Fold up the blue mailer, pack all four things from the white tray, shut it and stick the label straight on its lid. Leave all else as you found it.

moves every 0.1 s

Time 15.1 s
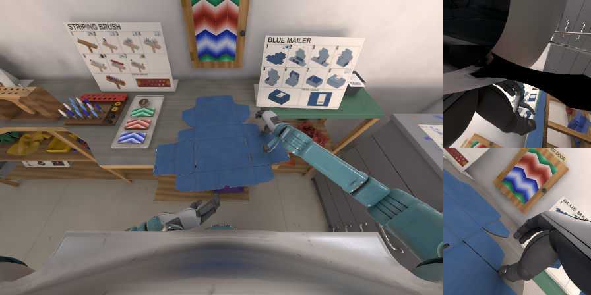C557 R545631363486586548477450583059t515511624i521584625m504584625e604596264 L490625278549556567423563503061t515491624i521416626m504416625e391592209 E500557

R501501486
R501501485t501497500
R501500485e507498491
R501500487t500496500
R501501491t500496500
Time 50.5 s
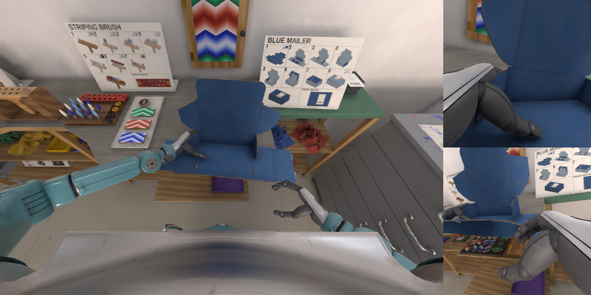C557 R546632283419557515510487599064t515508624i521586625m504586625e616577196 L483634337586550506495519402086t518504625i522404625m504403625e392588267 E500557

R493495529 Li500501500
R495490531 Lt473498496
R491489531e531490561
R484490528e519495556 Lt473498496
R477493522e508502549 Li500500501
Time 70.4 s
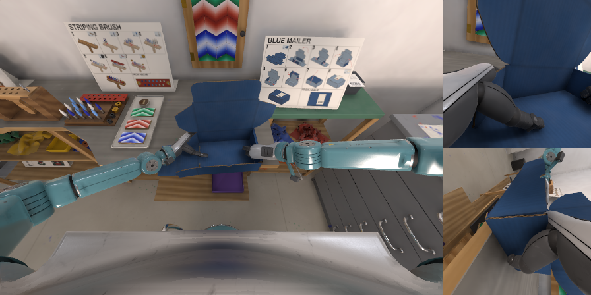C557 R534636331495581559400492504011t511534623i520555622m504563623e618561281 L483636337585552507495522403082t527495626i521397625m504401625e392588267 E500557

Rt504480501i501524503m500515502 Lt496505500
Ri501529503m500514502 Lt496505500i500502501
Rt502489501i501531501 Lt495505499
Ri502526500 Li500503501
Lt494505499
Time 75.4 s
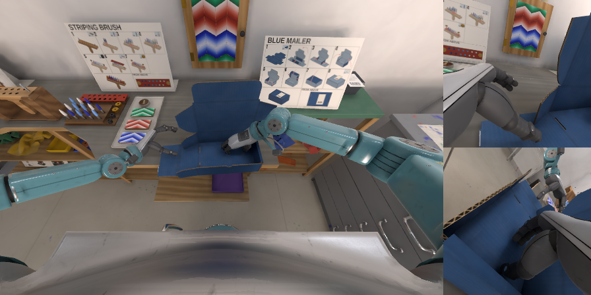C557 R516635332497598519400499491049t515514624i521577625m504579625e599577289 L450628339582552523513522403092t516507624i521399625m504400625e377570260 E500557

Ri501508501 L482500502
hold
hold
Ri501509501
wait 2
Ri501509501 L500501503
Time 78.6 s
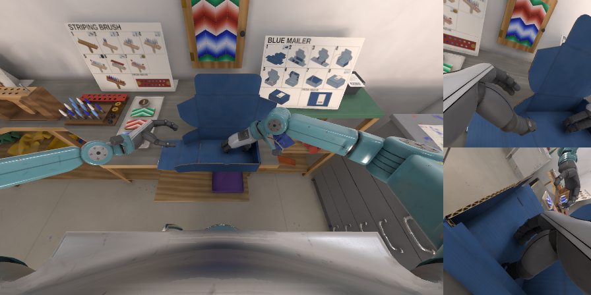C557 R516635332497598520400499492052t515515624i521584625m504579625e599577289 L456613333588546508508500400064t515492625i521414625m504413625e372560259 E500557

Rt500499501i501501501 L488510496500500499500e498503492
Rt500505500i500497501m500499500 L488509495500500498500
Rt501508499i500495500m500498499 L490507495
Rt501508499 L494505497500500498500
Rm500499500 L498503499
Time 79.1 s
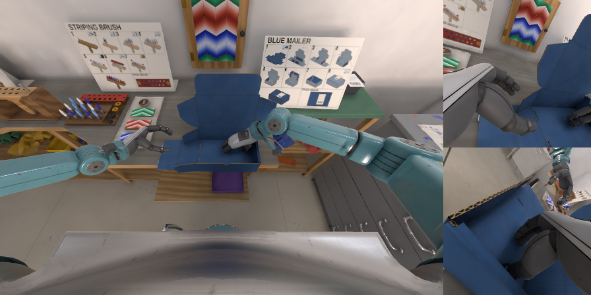C557 R516635332497598519400499492050t514515624i520584625m504577624e600577289 L451617331590544508509500400064t515492625i521414625m504413625e371559257 E500557

Rt501506500
Rt501505500i501495500
Rt501503500m500501500 L500502503
Ri501496500 L499513520500502497500
Rt501502500 L499525540500504494500
Ri501497501 L500529551500505494500
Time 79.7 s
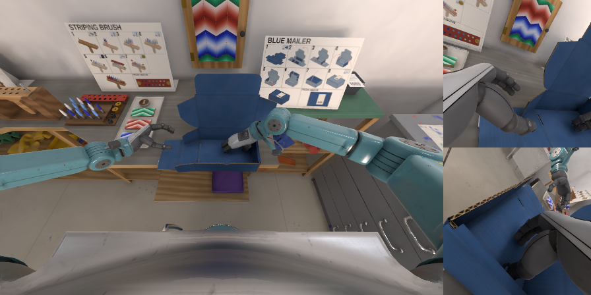C557 R516635332497598520400499492051t514515624i520584625m504578625e599577289 L451620336591541506507500400064t515492625i521414625m504413625e376561267 E500557

L500528552500505494500
Rt501504500i501496501 L502521554500502494500
L507513553499500496500
Rt502505500 L519507532499499498500
Rm500499500 L530504506
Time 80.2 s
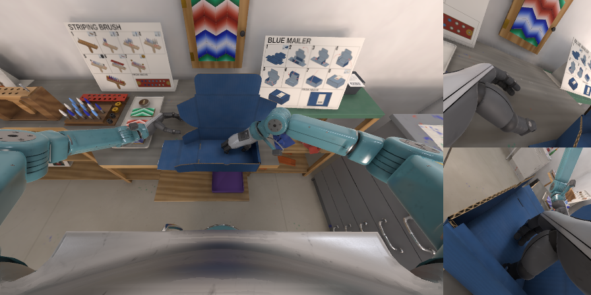C557 R516635332497598519400498492051t514515624i520584625m504578625e599577289 L455630363595531499499500400064t515492625i521414625m504413625e397570288 E500557

Ri501495500 L525503484e492502493
L513501473e481498485
L510500470
L516499471
Rt501504500i501496500m500501500 L524499478
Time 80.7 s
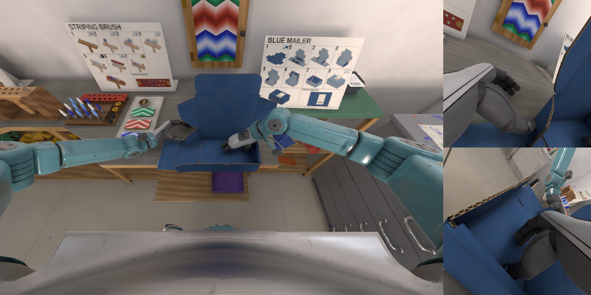C557 R516635332497598519400499492051t514515624i520583625m504577625e600577289 L465631350595531501501500400063t515492625i521414625m504413625e390571281 E500557

L530500486
Rt501503500i501497500 L533501495t500502499
L534501502500499500500
L529501510500494500500
L522501516500489500500t501501500e517534486
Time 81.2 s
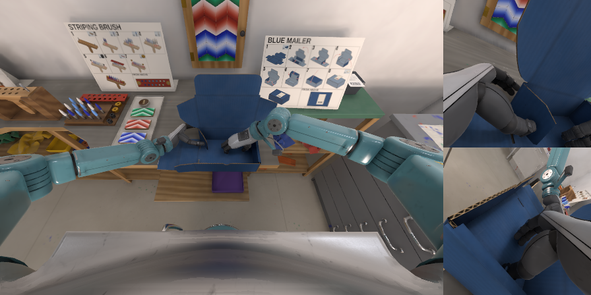C557 R516635332497598519400499492051t514515624i520584625m504578625e599577289 L481630348595531504505500400065t514493624i521414625m504413625e395581278 E500557

L515502518500487500500e519537481
Rt502504500i501496500 L509502518500488499500e519530485
L504503514500491500500e513516493
Lt501499500e506505499
Lt501498500
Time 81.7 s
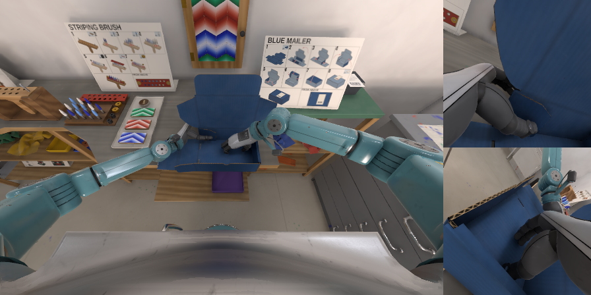C557 R516635332497598519400499492051t514515624i520584625m504578625e599577289 L486631356593531520521500402067t515496624i521414625m504413625e402592273 E500557

L500502503t501496501
L500500500501501499500e500503497
L497500495500504500500t500495501e495499497
L495501490500507501500t500495500e488484508
L493501488500509500500t500496500e484471518
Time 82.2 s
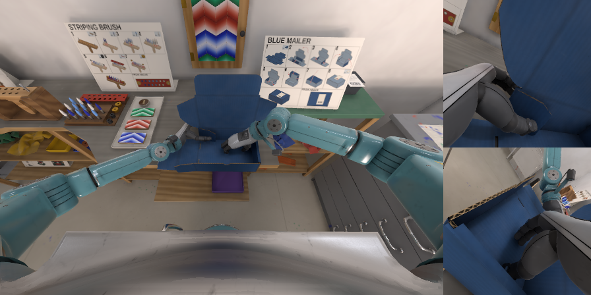C557 R516635332498598519400499492051t514515624i520584625m504578625e599577289 L485631353594531515516500401064t516493625i521414625m504413625e399590273 E500557

L491500487500510500500
L485499489499509500500
L479497491499507500500
Rt502503500i501496501 L473497495499504501500t499501500
L469497497500503502500t499502500
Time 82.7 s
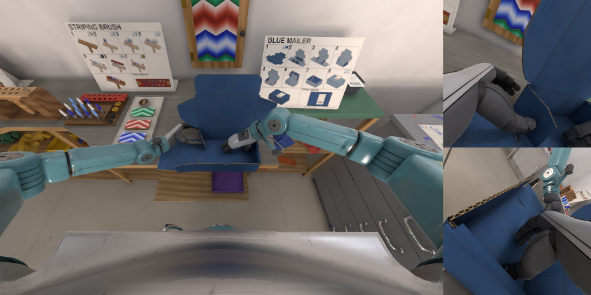C557 R516635332497598519400499492051t514515624i520584625m504578625e599577289 L476630347595532502502500400062t516490625i521414625m504413625e391575279 E500557

L465497499500502502500
L464497495500501503500
Rt502504500i501496500 L469495474500500506500
Rm500499500 L474493453500500509500
Rt502505500 L477493442499500510500
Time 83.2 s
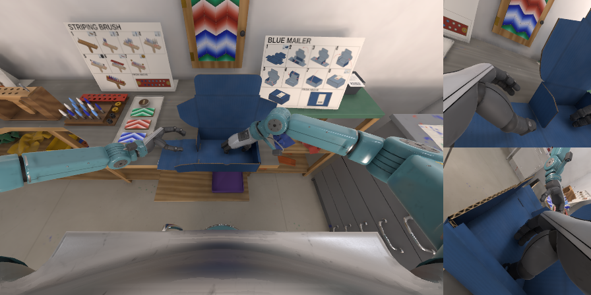C557 R516635332497598519400499491051t514515624i520584625m504578625e599577289 L458627335591541501501500400063t515492625i521414625m504413625e378566268 E500557

L481495440499500509500
L489500438500501508500e480484455
Rt502504500 L496504437500501508500
Rm500501500 L502508437500501507500
Rt502503500 L509509444501501506500
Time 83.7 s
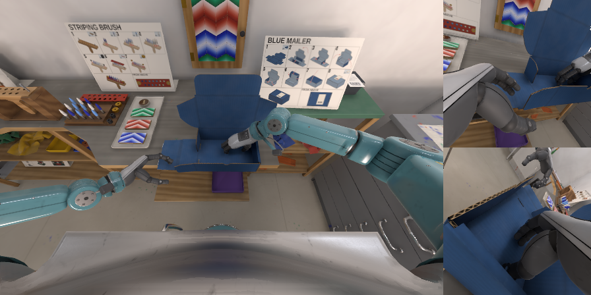C557 R516635332497598519400499492051t514515624i520584625m504577625e599577289 L452628302584554501502500400063t515492625i521414625m504413625e368558245 E500557

L522508472503501504500
L529507500504501502500
L522504520503501500500
Rt502504500 L510501529
L508499532
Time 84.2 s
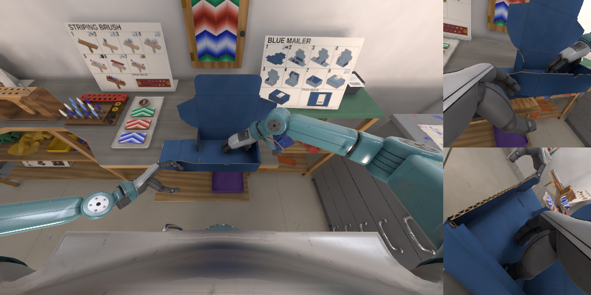C557 R516635332497598519400499491051t514515624i520584625m504578625e599577289 L462631301582557503501505400063t515492625i521414625m504414625e371565248 E500557

L512499531
L518499526
L524499520e513508529
L529500513i501497500e515507531
L532500506
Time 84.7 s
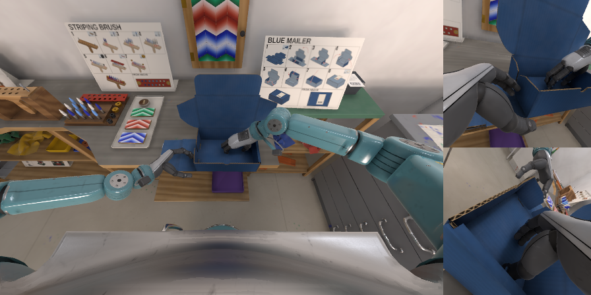C557 R516635332497598519400499492051t514515624i520584625m504578625e599577289 L471630312582557503501505400063t515492625i521415625m504414625e377569261 E500557

L531501497
L529501490
L524501485
L519502482
L512502482
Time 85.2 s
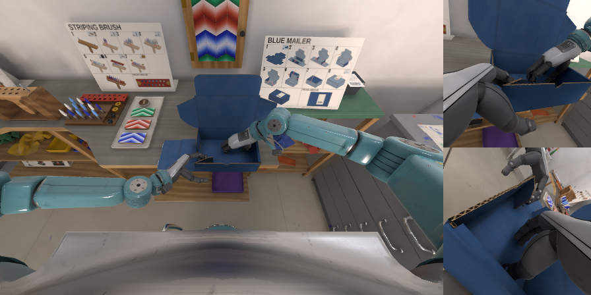C557 R516635332497598519400499492051t514515624i520584625m504578625e599577289 L487630307582557504501505400064t515492625i521412625m504414625e384575268 E500557

L507501485
L504501492i500501500
hold
Li500503500
L500500501500500500500m500502500
L496500508i499504500
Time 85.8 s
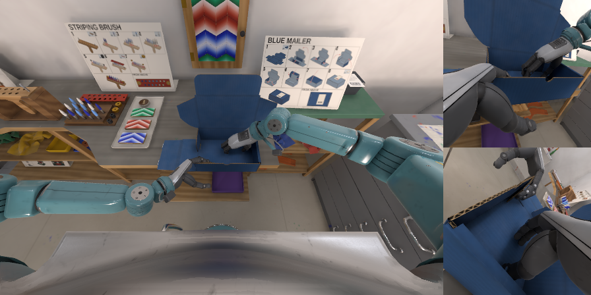C557 R516635332497598519400499491051t514515624i520584625m504578625e599577289 L488631303582557504501505400065t515492625i521411625m504412625e384577268 E500557

L491500516
L488499520
L487499521
L484498522497500500500i500502501
L480497521495500500500i501500500m500499500
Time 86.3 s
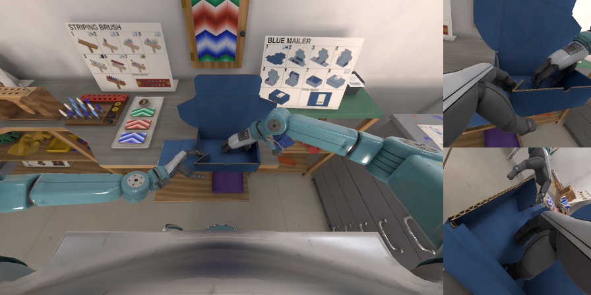C557 R516635332497598519400499491051t514515624i520584625m504578625e599577289 L482630313582557503501504400063t515492625i521415625m504414625e382572268 E500557

L477498510496500500500
L475499497i500498500
L468498490500500498500i500499500
L465497489500500496500
L477499493
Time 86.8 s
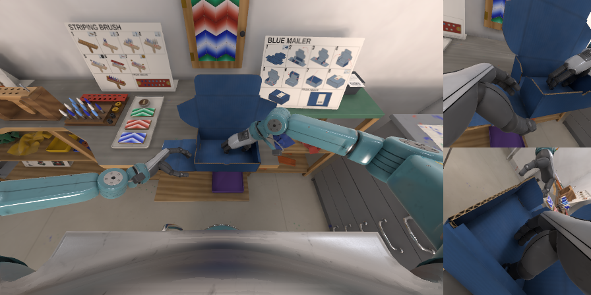C557 R516635332497598519400499491051t514515624i520584625m504578625e599577289 L467628311584555501501500400064t515492625i521414625m504413625e374566256 E500557

L493501498
hold
hold
L488481515
L479462528500501499500
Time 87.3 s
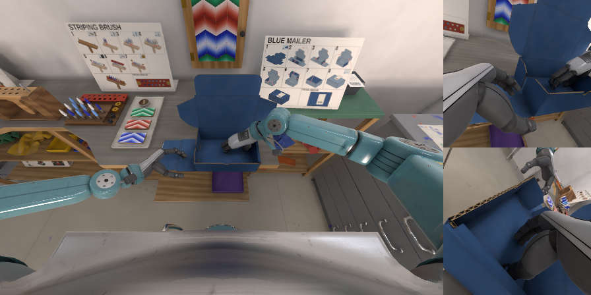C557 R516635332497598519400499491051t514515624i520584625m504578625e599577289 L464628311584554501501500400064t515492625i521414625m504413625e372564254 E500557

L482457530
L491461526500500499500
L501466522
L509471518
L513473516
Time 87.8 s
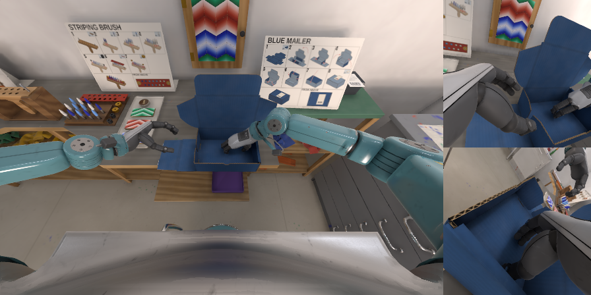C557 R516635332497598519400499491051t514515624i520584625m504578625e599577289 L459607325585553500500500400064t515492625i521414625m504413625e370549259 E500557

L513474517
L512476522
L511480526
L507489527
L503497525
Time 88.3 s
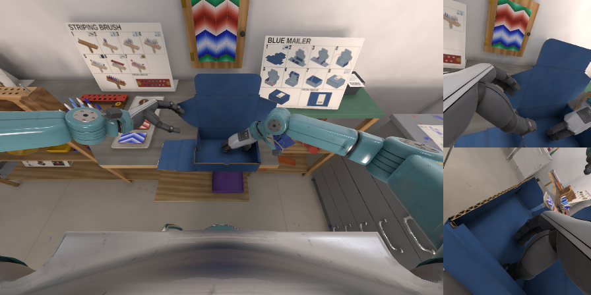C557 R516635332497598519400499491051t514515624i520584625m504578625e599577289 L465594337585553500500500400064t515492625i521414625m504414625e375540270 E500557

L501501524
L501502522
L500502513
L498502501e500498500
L490505483e491500485
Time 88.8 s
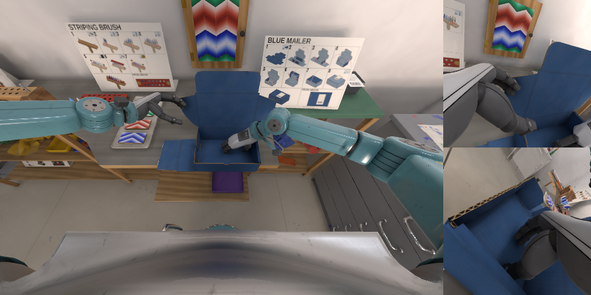C557 R516635332497598519400499491051t514515624i520584625m504578625e599577289 L465595344585553500500500400063t515492625i521414625m504414625e377540275 E500557

L485511468500499498500e483509470
L487516464500496494500
L492519467501492491500
L493521469502490489500e491527469
L495527463504487485500
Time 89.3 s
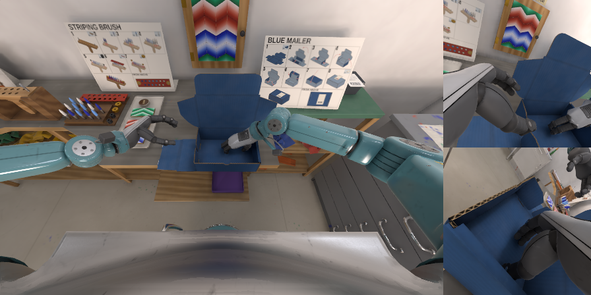C557 R516635332497598519400499492051t514515624i520584625m504578625e599577289 L460601328589545509509501400064t515492625i521414625m504413625e370550257 E500557

L497532456505484479500
L498536451505482476500
L499538448505481475500
L499529462504486482500
L500513483502494492500
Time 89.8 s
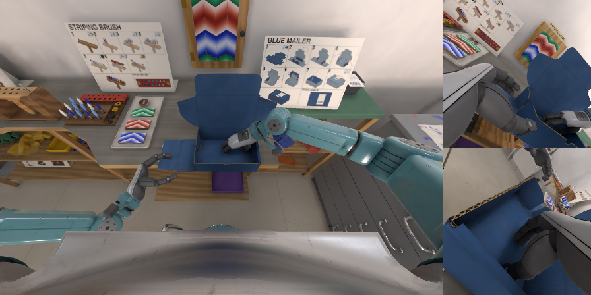C557 R516635332497598519400499491051t514515624i520584625m504578625e599577289 L458618304591505541541500409064t515492625i521414625m504413625e375570254 E500557

L501504498
hold
hold
hold
hold
Le499502493
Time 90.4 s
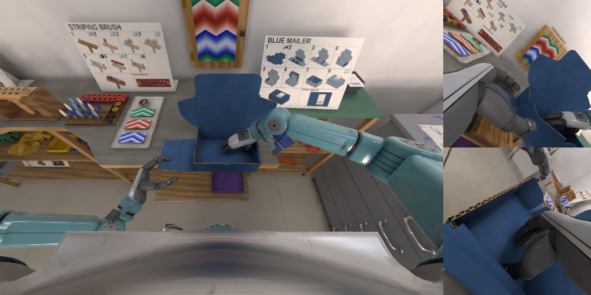C557 R516635332497598519400499491051t514515624i520584625m504578625e599577289 L458618303591503542542500409064t515492625i521414625m504413625e375572254 E500557

Le498505484
Le498506481
Le499506481
Le500506482
Le500506482
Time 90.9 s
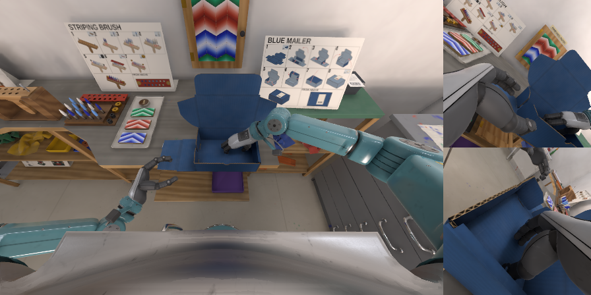C557 R516635332497598519400499491051t514515624i520584625m504578625e599577289 L458618303591504542542500409064t515492625i521414625m504413625e374574245 E500557

Le501506482
Le502506481
Le502506482
Le503507481
Le504508479
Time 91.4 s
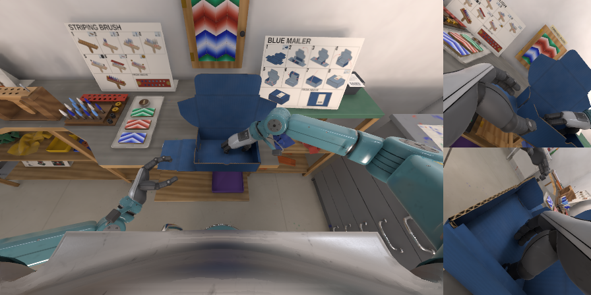C557 R516635332497598519400499492051t514515624i520584625m504578625e599577289 L458619303591504542542500409064t515492625i521414625m504413625e375578235 E500557

Le505508478
Le507509478
Le508509477
Le510510476
Le511510476
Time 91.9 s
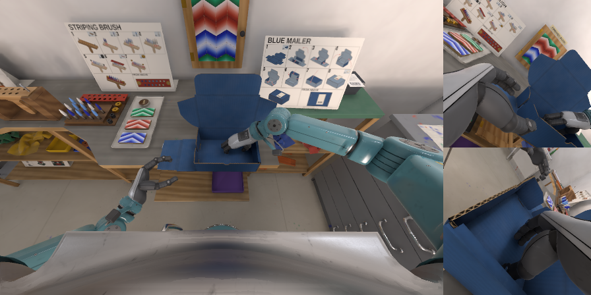C557 R516635332497598519400499492051t514515624i520584625m504578625e599577289 L458618303591504542542500409064t515492625i521414625m504413625e379582222 E500557

Le513511476
Le515511476
Le516510477
Le516510479
Le516509481
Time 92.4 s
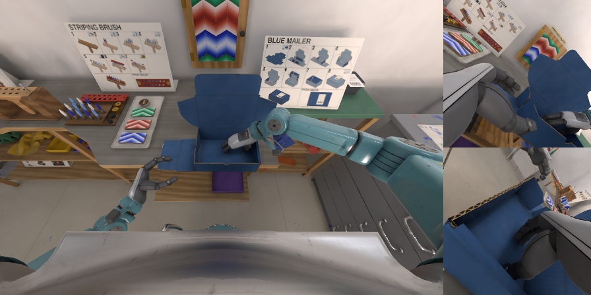C557 R516635332497598519400499492051t514515624i520584625m504578625e599577289 L458618303591504542542500409064t515492625i521414625m504413625e387588210 E500557

Le516508484
Le515507486
Le514507488
L501505499t500498500i500503500m500503500e513507490
L505524491t500492500i500509500m500509500
